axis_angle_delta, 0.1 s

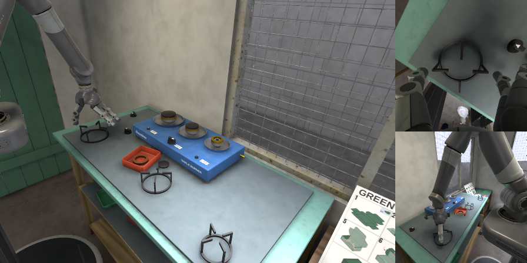R 433 219 954, 1 -1 -100, 75 -66 1, 152, tips 0 -89 176, 30 125 157, 0 87 178, -30 124 157. Base. Camera 193 -949 1515, 55 68 -48, 79 -61 5

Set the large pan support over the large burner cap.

position: 0.0 0.0 -1.3; rotation: -0.02 0.01 1.00 0.5; gripper: 15.2; thumb: 0.0 -0.1 0.0; index: 0.0 0.0 -0.1; middle: 0.0 0.0 0.0; ring: 0.0 0.0 0.0
base: 0.0 0.0 0.0
